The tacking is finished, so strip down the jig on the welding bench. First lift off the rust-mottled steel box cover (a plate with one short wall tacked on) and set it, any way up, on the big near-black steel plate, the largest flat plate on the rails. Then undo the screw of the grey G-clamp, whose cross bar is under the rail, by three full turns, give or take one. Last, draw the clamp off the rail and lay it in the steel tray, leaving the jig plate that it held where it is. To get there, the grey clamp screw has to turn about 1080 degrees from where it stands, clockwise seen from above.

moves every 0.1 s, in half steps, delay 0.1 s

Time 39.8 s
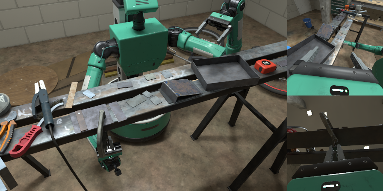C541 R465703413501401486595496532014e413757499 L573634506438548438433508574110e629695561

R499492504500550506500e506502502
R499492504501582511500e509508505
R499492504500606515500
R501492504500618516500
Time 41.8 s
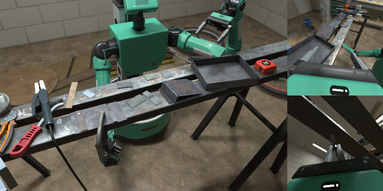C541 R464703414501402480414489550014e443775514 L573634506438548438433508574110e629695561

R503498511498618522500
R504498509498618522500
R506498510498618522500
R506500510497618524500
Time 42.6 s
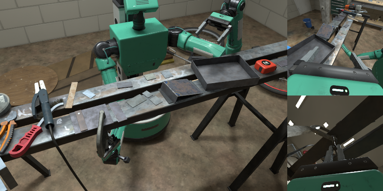C541 R464702415501402479567485573014e466773518 L573634506438548438433508574110e629695561

R502502507500610523521
R503502505498570514500
hold
hold
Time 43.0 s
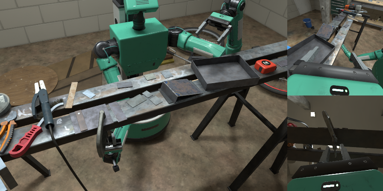C541 R464703416501402479598497518035e475770519 L573634506438548438433508574110e629695561

R499502502500496500515
R498518506501478496500
R497534510501452490500
R499538510501420482500
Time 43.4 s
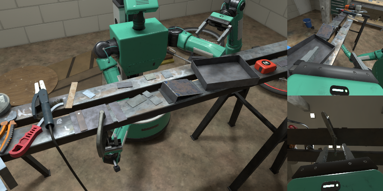C541 R464706417501402478596495529050e475770520 L573634506438548438433508574110e629695561

R497530510500398477500
R498516506501388475500
R499506502501384475500
R499498502501384475500
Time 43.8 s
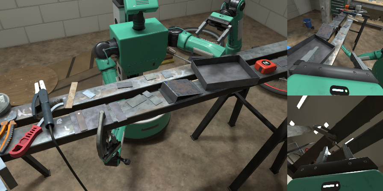C541 R464711418501402479549482585050e466776522 L573634506438548438433508574110e629695561

R498498501501384475500
R498498501501386475500
R498498499503384476500e440508493
R500496500503384474500
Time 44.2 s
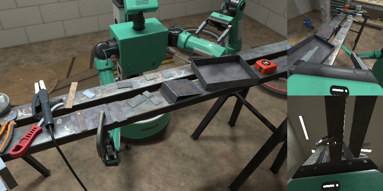C541 R464711418501402479465480591050e456778521 L573634506438548438433508574110e629695561

R499498502503386474500
R499498502503386474500
R498496501503386476500
R498496501501384473500
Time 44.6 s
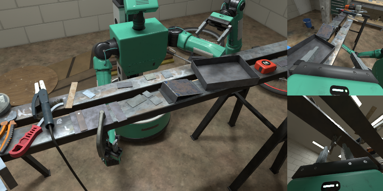C541 R464711418501403477406491533050e444780520 L573634506438548438433508574110e629695561

R499498502501384473500
R500498500503386474500
R498498499503386474500
R500496500504386472500
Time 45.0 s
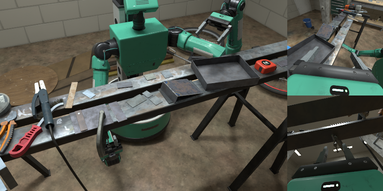C541 R464711418502403476413511451050e433778518 L573634506438548438433508574110e629695561

R499496502502386471500
R499496502502386471500
R500498500502386471500
R500498500504386470500
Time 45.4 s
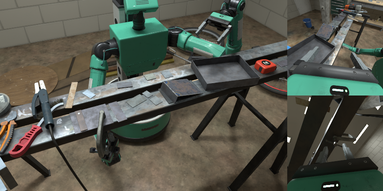C541 R464711418502403474482525405050e423775515 L573634506438548438433508574110e629695561

R499498502502386469500e459474482
R499496502502386469500
R500496500502386469500
R499496502502386469500
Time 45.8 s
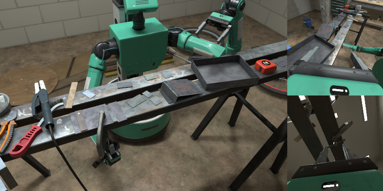C541 R464711418502404473564522426050e414770511 L573634506438548438433508574110e629695561

R499498502503386468500
R499496502503386468500
R500496500502396469500
R500496500499434481500
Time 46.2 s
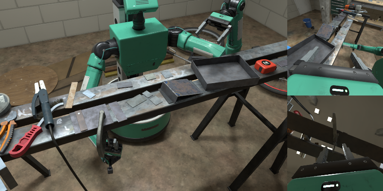C541 R464711418502404472599505489050e408765508 L573634506438548438433508574110e629695561

R499498502500474492500
R499498502
hold
R502494501498500499496
